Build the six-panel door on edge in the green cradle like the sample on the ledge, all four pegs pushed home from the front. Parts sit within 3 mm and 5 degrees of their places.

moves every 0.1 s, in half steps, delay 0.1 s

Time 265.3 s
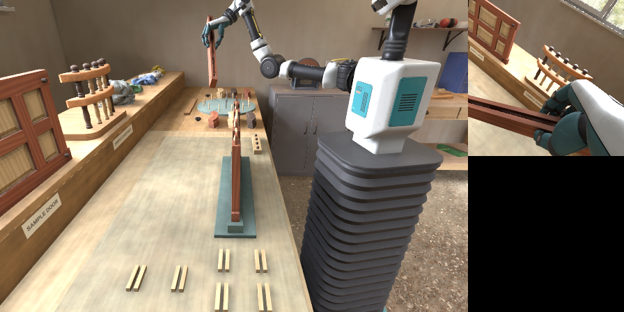C525 R477521575484595472407476472019t515531624i521565625m504565625r488563622l472563609e548541565

R506494497l501498500
hold
hold
B498502500
B492508500
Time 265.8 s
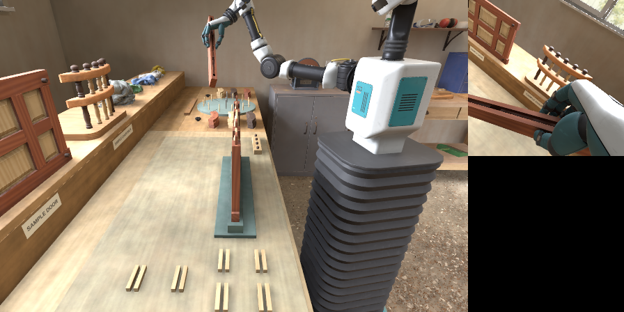C525 R477521575484595472407476472019t515531624i521565625m504564625r488563622l472562609e548541565

B484516500
B476523500
B469530500
B463536500
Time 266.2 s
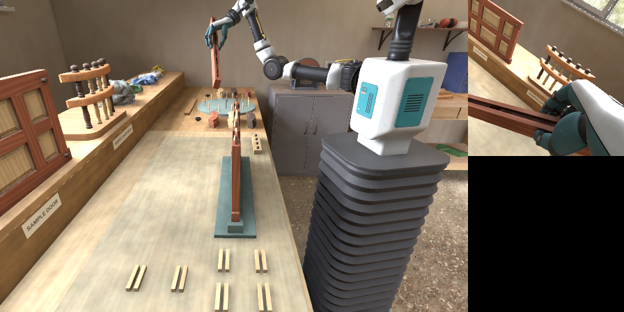C525 R483521571485595472407477472019t515531624i521565625m504564625r488563622l472562609e555541561

B459540499
B457541499
B457542500
B457541500
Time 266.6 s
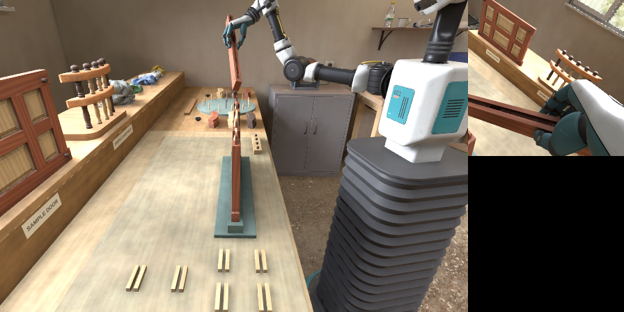C525 R505520558484595473407476472019t515531624i521565625m504564625r488563622l472562609e575541549

B460538500
B465534500
B471529500
B479521500
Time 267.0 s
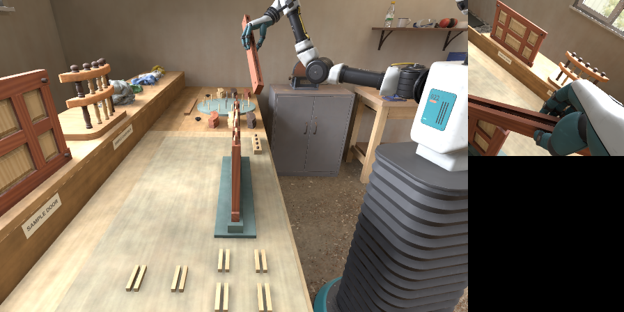C525 R524520545484595472407476472019t515531624i521565625m504564625r488563622l472562609e594541536

B487513500
hold
hold
hold
